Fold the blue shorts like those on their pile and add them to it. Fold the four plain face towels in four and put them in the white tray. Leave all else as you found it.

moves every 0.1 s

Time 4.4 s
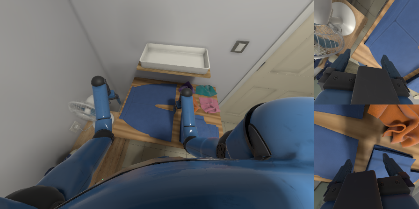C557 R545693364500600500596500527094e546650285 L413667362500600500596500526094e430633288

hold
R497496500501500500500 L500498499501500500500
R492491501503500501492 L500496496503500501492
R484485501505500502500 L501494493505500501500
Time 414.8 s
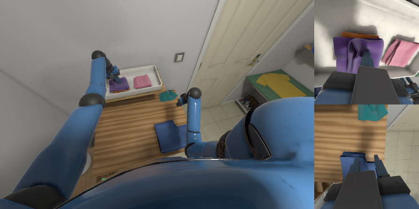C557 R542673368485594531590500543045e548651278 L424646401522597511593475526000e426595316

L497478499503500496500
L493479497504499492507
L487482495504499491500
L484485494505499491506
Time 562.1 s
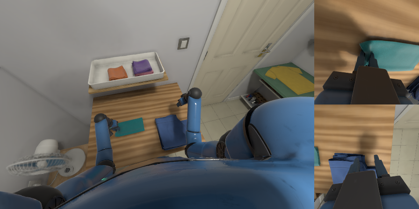C557 R543674369485594531590500543045e547651278 L414716330518598505595481525016e434650254

L501502500501500498500
L501502499500500498494
hold
L500503500500500499496
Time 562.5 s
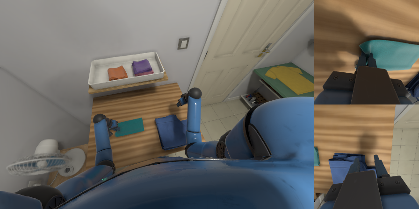C557 R543674369485594531590500543045e548651278 L414715330521598506594479525010e434650254

hold
L500502499500500500497
L500502499500500501497
L500503500499500501497
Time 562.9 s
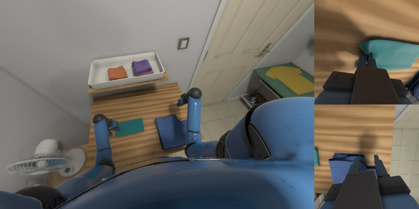C557 R543674369485594531590500543045e547651278 L414715330521598506594478525009e434650254

hold
L500502499500500500500
L500502499500500500497
L500503500500500500497
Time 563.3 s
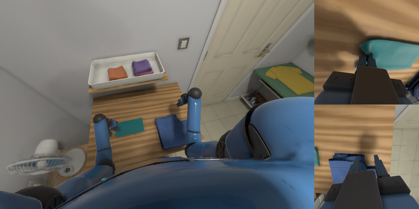C557 R543674369485594531590500543045e547651278 L414715330521598506594478525009e434650254

hold
hold
L500499499
L500496499
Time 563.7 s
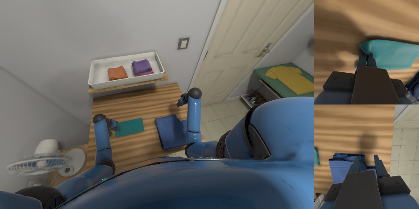C557 R543674369485594531590500543045e547651278 L414715330521598506594478525008e434650254

L501492500499500501497
L502487500499500502497
L502483500500499502497
L503481501500500502497
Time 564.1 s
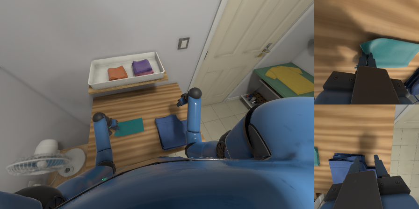C557 R543674369485594531590500543045e548651278 L415710330519598505595481526008e435650253

L505478501500500503500
L506476502501500503500
L507475502502500503500
L509474502503499504497
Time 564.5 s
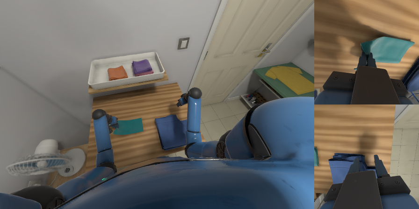C557 R543674369486594531590500543045e548651278 L417700330514599507595485526007e436650252

L511474503503499504500
L512474504504500504500
L511474503504500504500
L511475503504500504497
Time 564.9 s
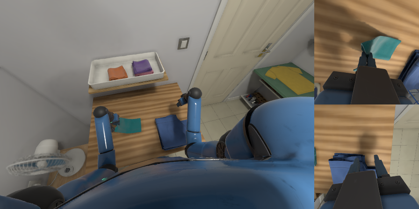C557 R543674369485594531590500543045e548651278 L422688332507599513596489526007e438651250

L511475503505500505500
L510474504507499505500
L510474504509499505500
L510474503509500506500
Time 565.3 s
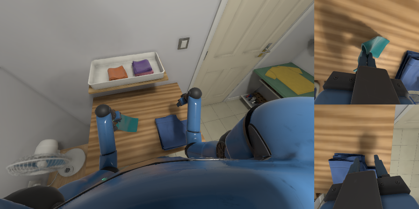C557 R543674369485594531590500543045e548651278 L427676334499597523596494526006e440651248

L510475503509500506500
L508476504509500505500
L506479503508501505500
L505482503506502505500
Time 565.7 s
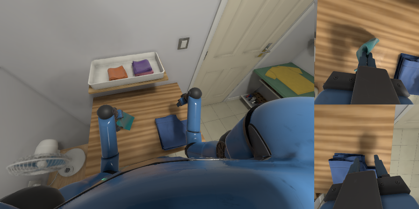C557 R543674369485594531590500543045e548651278 L430666335491593536597499525006e442652246

L504484503504505505500
L504485502503508505500
L503486502502509505500
L503487502502509506500
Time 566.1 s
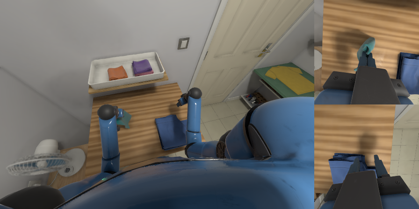C557 R543674369485594531590500543045e548651278 L432659336488590541599506516006e442652246

L503487502502509506500
L502488503502509505500
L502489503502509505500
L502491502502508505500
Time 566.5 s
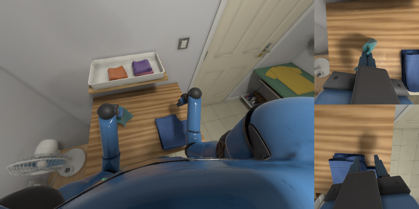C557 R543674369485594531590500543045e548651278 L433654337487588545599514502006e442651248

L501493502501507504500
L500494502501507504500
L500495502501506503500
L500497501501505503500
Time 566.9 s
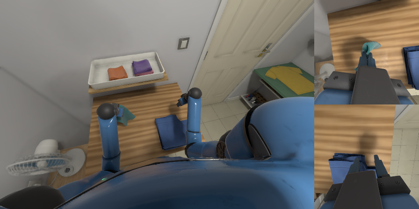C557 R543674369485594531590500543045e548651278 L433652338486587548598519493006e442651248

L500498501501504502500
L500499501501502501500
L500499501500501501500
L500500500
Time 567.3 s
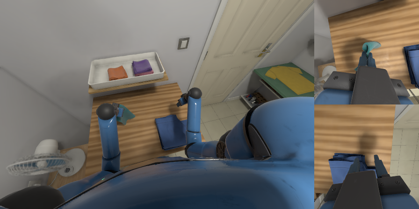C557 R543674369485594531590500543045e548651278 L433651339486586550597522489006e443651248

hold
hold
hold
hold
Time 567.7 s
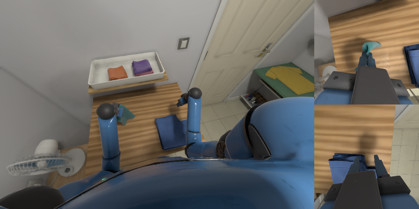C557 R543674369485594531590500543045e548651278 L433651339486586549597522489006e442651248

hold
hold
hold
hold
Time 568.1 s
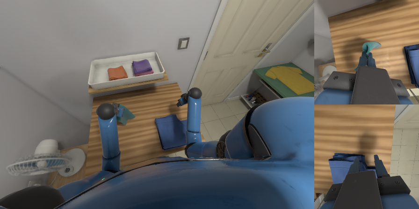C557 R543674369485594531590500543045e548651278 L433651339486586549597522489006e442651248

hold
hold
hold
hold
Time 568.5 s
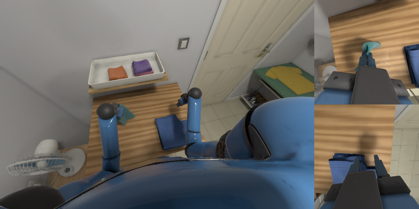C557 R543674369485594531590500543045e548651278 L433651339486586549597522489006e443651248

hold
hold
hold
hold
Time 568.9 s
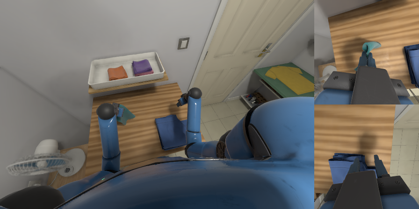C557 R543674369485594531590500543045e548651278 L433651339486586549597522489006e443651248

hold
hold
hold
hold
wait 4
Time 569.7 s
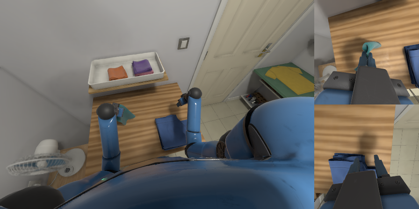C557 R543674369485594531590500543045e548651278 L433651339486586549597522489006e443651248

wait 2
R500499500 L500499500
R500495500e500495500 L500494500e500495499
R500488500e500488500 L500487500e500488499
R500481500e500482500 L500481500e500482499
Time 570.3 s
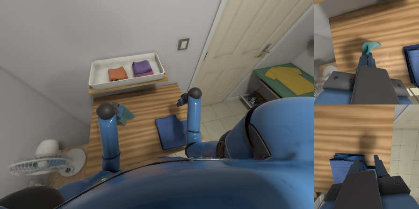C557 R543674369485594531590500543045e548651278 L433651339486586549597522489006e443651248

R500476499e500479501 L500477499e500479501
R500473499e500478502 L500473499e500478503
R500476500e500479501 L500476500e500479501
R500478500e500479501 L500478500e500479500
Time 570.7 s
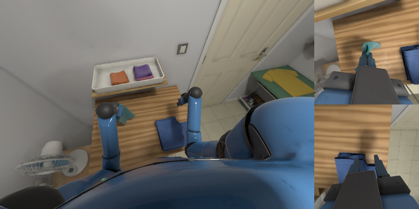C557 R543672369485594531590500543045e548651278 L433649339486586550597522489006e442651249

R500480500e500479500 L500480500e500480499
R500479500e500480500 L500479500e500480499
R500480500e500480500 L500480500e500480499
R500479500e500480500 L500479500e500480499
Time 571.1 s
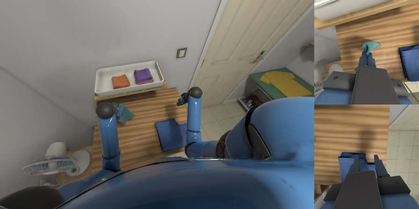C557 R543672369485594531590500543045e548651278 L433649339486586549597522489006e442651249

R500480499e500480500 L500480499e500480499
R500483500e500480498 L500483500e500481497
R500489500e500483497 L500489500e500483494
hold
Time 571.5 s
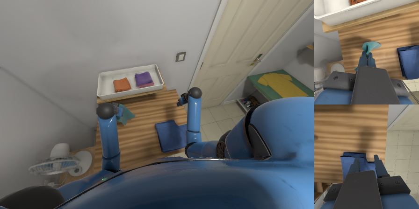C557 R543674369485594531590500543045e548651278 L433651339486586549597522489006e442651248

hold
hold
hold
hold
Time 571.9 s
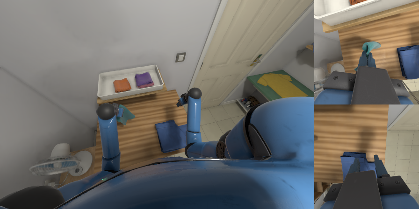C557 R543674369485594531590500543045e548651278 L433651339486586549597522489006e443651248

hold
hold
hold
hold
hold
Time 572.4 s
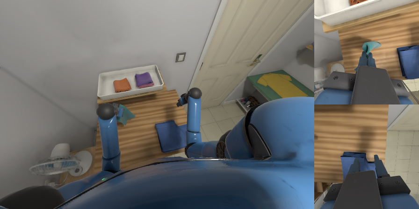C557 R543674369485594531590500543045e548651278 L433651339486586549597522489006e442651248

hold
hold
L500498500501501501500
L500498500501502502500
L500498500501503503500
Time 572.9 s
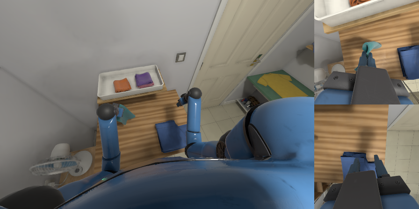C557 R543674369485594531590500543045e548651278 L433651339486585550597523488006e443651248

L500497500501504504500
L500496500501505504500
L501495501501506505500
L501493501502507506500
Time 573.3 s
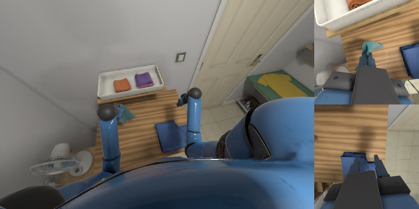C557 R543674369485594531590500543045e548651278 L433650339484584552594530482006e443652247

L500492501502507507500
L500491501502508508500
L501489502502508508500
L501488502502508507500
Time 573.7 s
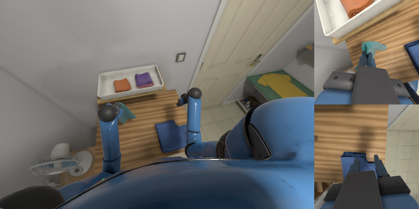C557 R543674369485594531590500543045e548651278 L433646340481580557587541472006e443652247

L501486503503508507497
L501486503503508508500
L502485503502508508500
L502484503502508508500
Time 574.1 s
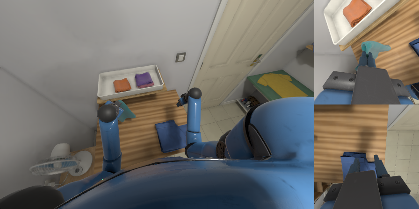C557 R543674369485594531590500543045e548651278 L434639341479576562578551464006e443651248

L501484503502508507500
L501483503502508507500
L502482503502508508500
L502482504502508508500
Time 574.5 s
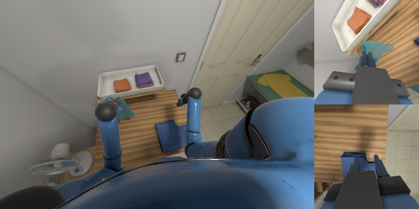C557 R543674369485594531590500543045e548651278 L434633342479572566568559457006e444651251

L502482504502508508500
L502481504503508508500
L502480504503508508500
L502480504502508508500
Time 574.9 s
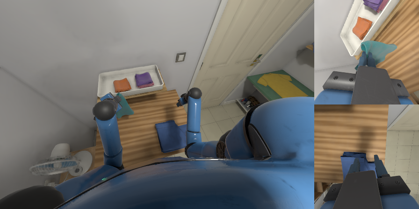C557 R543674369485594531590500543045e548651278 L435624344479566572553569452006e444650256

L502480504502508508500
L502479506503507508500
L502476508504506509500
L501474509505505509500
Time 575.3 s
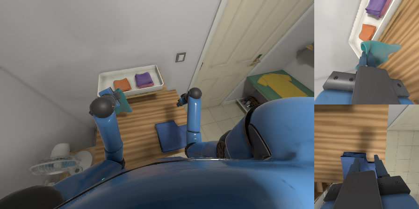C557 R543674369486594531590500543045e548651278 L436614347479561577539577450006e445648262

L501472511505505509500
L501471513505505509500
L501471513504505508500
L501473512504504508500
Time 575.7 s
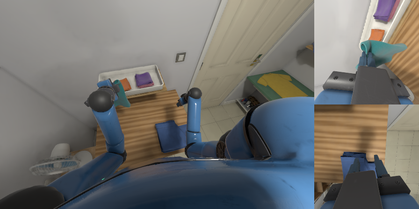C557 R543674369485594531590500543045e548651278 L436602352477553582525585453006e447644272

L501476511504503507500
L501479509503503506500
L501482507502503505500
L500486506502502504500
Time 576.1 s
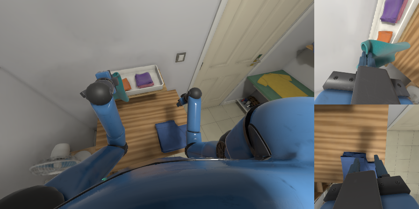C557 R543674369485594531590500543045e548651278 L437593356477547585514588455006e448640279

L500490504502502502500
L500495502501501501500
hold
hold
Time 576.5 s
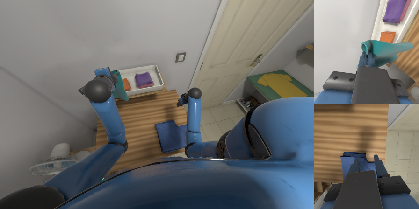C557 R543674369485594531590500543045e548651278 L437590358477545586512589456006e448639281

hold
hold
hold
hold
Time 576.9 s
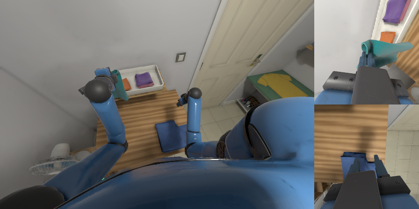C557 R543674369485594531590500543045e548651278 L437590358477545586512589456006e448639281

hold
hold
hold
hold
